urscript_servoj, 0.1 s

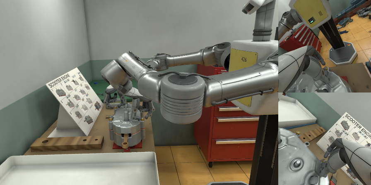R joints 70 45 -66 111 47 -77 69, 683 -71 893, 0 0 -100, 98 22 0, 8, tips 17 33 122, 18 68 123, 7 47 77, -11 44 68. L joints 77 41 -61 95 123 -96 -83, 551 72 894, 0 1 -100, 91 41 0, 9, tips 17 -33 123, 18 -69 124, 7 -47 79, -10 -43 70. Torso joints 614. Base. Camera 546 822 1243, 2 -96 -30, -100 -1 -4
servoj([1.2186, 0.7880, -1.1571, 1.9412, 0.8236, -1.3476, 1.1983]) # right
rq_move(235) # right
set_thumb([0.017, 0.033, 0.122]) # right
set_index([0.018, 0.068, 0.123]) # right
set_middle([0.007, 0.047, 0.077]) # right
set_ring([-0.011, 0.044, 0.068]) # right
servoj([1.3418, 0.7139, -1.0569, 1.6588, 2.1434, -1.6721, -1.4467]) # left
rq_move(233) # left
set_thumb([0.017, -0.033, 0.123]) # left
set_index([0.018, -0.069, 0.124]) # left
set_middle([0.007, -0.047, 0.079]) # left
set_ring([-0.010, -0.043, 0.070]) # left
set_torso([0.614])
set_base([0.000, 0.000, 0.0000])

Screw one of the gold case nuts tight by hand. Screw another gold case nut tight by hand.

servoj([1.2273, 0.8595, -1.1438, 1.8906, 1.0814, -1.0630, 0.6520]) # right
rq_move(233) # right
set_thumb([0.016, 0.033, 0.122]) # right
set_middle([0.007, 0.047, 0.078]) # right
set_ring([-0.011, 0.044, 0.071]) # right
servoj([1.2966, 0.8464, -1.0622, 1.8130, 2.0769, -1.3684, -1.0592]) # left
set_thumb([0.016, -0.033, 0.123]) # left
set_index([0.018, -0.068, 0.124]) # left
set_middle([0.007, -0.047, 0.080]) # left
set_ring([-0.010, -0.043, 0.071]) # left
set_torso([0.615])
set_base([0.000, 0.000, 0.0003])
